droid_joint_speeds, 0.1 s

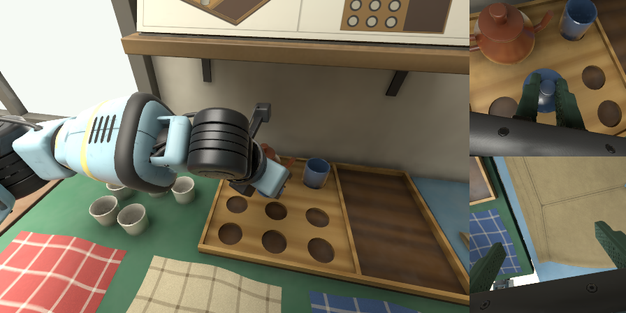R joints 44 117 5 106 120 -97 17, 383 -484 1026, 0 0 -100, 0 -100 0, 110. L joints 120 27 -81 117 55 -76 60, 542 6 888, 55 -33 -77, -52 -86 0, 19. Torso joints 293. Base. Head 12 40. Camera 232 17 1203, 75 15 -64, 20 -98 0

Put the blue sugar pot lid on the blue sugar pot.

[-0.02, 0.00, 0.01, 0.00, 0.00, 0.01, 0.00, 0.00, 0.03, -0.57, -0.04, -0.71, -0.03, 0.09, -0.11, 0.85, 0.001, 0.000, 0.000, 0.00, 0.00, 0.00]
